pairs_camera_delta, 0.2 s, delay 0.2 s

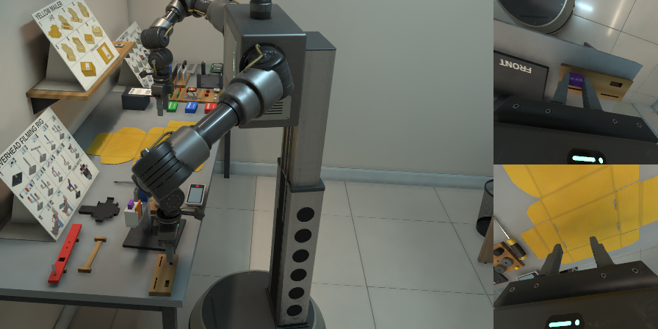R -332 -217 1971, -4 87 50, 20 -48 85, 53. L -220 260 1442, -4 86 50, -1 50 -86, 25. Base. Camera 1002, 4 -86 -50

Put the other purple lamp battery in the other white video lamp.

R: position x=+0 y=+0 z=+0 | L: position x=-7 y=-59 z=-14 rotation rx=+0.1 ry=+0.0 rz=+0.0 grip=-25 | base forward=+0 left=+0 turn_left=+0.0
